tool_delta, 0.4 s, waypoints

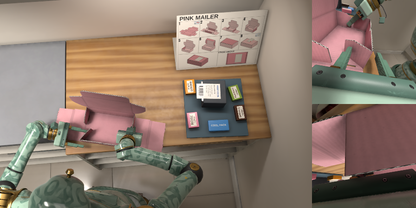R -102 1428 341, 9 78 62, -99 0 15, 2. L -333 1410 292, 95 26 -14, -15 1 -99, 61. Base. Camera 2306, 1 95 31, 100 -1 0

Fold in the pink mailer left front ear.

R502500502500498500498 L504504518500506500462
